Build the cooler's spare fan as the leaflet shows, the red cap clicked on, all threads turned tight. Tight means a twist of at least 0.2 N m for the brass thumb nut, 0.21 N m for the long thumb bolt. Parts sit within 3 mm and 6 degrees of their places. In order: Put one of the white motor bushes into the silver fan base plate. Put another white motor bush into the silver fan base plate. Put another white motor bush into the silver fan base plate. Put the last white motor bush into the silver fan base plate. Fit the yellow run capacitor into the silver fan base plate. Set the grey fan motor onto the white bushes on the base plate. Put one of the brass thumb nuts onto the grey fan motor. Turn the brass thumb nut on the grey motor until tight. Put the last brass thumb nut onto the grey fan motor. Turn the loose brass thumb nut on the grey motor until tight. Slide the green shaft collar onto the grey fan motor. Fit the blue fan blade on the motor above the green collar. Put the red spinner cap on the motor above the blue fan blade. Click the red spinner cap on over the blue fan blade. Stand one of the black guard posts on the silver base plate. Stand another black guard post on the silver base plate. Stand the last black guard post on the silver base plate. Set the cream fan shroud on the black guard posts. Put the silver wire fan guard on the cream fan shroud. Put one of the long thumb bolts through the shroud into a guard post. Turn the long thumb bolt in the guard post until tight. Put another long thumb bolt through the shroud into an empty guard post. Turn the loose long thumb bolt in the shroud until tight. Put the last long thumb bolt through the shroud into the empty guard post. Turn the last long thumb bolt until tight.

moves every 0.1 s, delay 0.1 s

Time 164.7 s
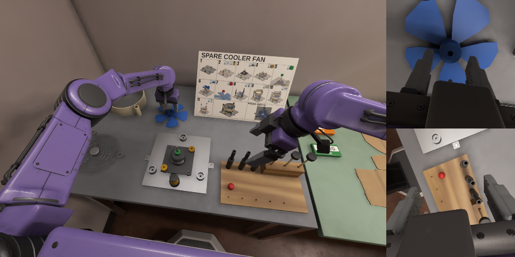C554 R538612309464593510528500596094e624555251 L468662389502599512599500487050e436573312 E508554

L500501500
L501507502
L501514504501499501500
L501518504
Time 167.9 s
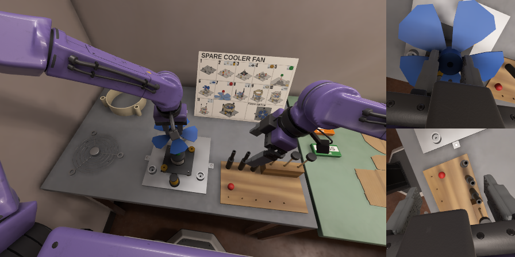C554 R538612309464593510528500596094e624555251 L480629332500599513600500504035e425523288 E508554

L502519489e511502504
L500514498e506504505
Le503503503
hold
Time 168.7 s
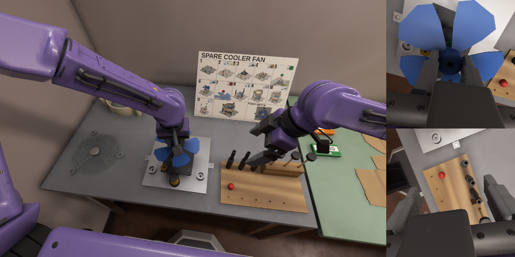C554 R538612309464593510528500596094e624555251 L481635325499599512600500505035e429522289 E508554

L500504500
L500505499
L500506500
L500506500
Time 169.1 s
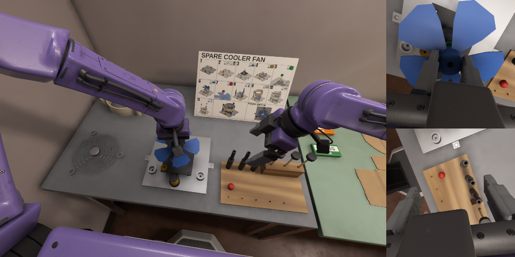C554 R538612309464593510528500596094e624555251 L481636325500599512600500505035e430522289 E508554

L500507500
L500507500
L500507499
L500506499
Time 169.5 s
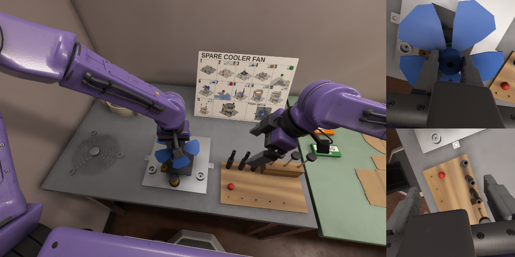C554 R538612309464593510528500596094e624555251 L481639325499599512600500505035e432523290 E508554

L500506499
L500507500
L500507500
L500507500
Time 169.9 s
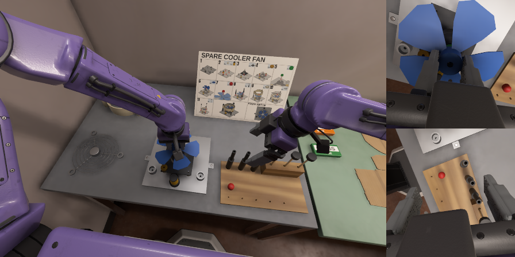C554 R538612309464593510528500596094e624555251 L481641325499599512600500505035e433524291 E508554

L500506499
L500507499e502504504
L500507499
L500507499
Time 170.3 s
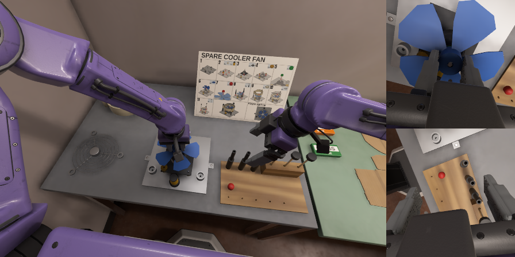C554 R538612309464593510528500596094e624555251 L481644325499599512600500505035e434525292 E508554

hold
hold
R500500499
hold
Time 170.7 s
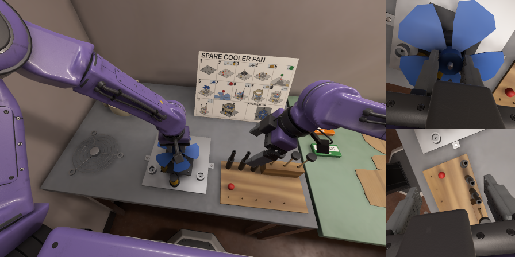C554 R538612308464593510528500596094e624555251 L481646325499599512600500505035e435526293 E508554

hold
R498510498500506498460e500503503 L500500500500500500510
R496522495499512497460 L500498500
R494534493497522494461 L498488500500501500500
R494539492496529493500 L494475500501504500500
